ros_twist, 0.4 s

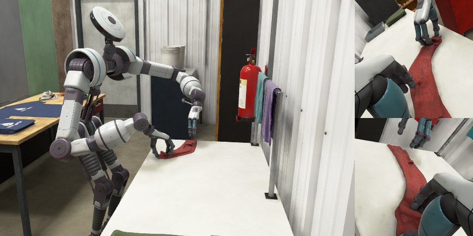R 531 -144 822, 5 5 -100, 66 74 7, 44, tips 22 29 152, 30 93 154, 6 95 154. L 608 158 876, 0 -4 -100, -27 96 -4, 76, tips 21 -10 153, 30 -106 155, 6 -106 154. Base. Camera 1280 -1706 1502, -37 89 -26, 92 39 0

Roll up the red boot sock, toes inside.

right_twist: {linear: {x: 0.008, y: 0.010, z: 0.000}, angular: {x: 0.00, y: 0.00, z: 0.00}}
right_gripper: {position: 0.046}
right_thumb: {thumb_x: 0.001, thumb_y: 0.021, thumb_z: -0.001}
right_index: {index_x: 0.000, index_y: -0.011, index_z: -0.001}
right_middle: {middle_x: 0.000, middle_y: -0.010, middle_z: 0.000}
left_twist: {linear: {x: -0.055, y: 0.088, z: 0.047}, angular: {x: -0.03, y: -0.02, z: 0.00}}
left_gripper: {position: 0.076}
left_thumb: {thumb_x: 0.000, thumb_y: 0.000, thumb_z: 0.000}
left_index: {index_x: 0.000, index_y: 0.000, index_z: 0.000}
left_middle: {middle_x: 0.000, middle_y: 0.000, middle_z: 0.000}
cmd_vel: {linear: {x: 0.000, y: 0.000}, angular: {z: 0.000}}
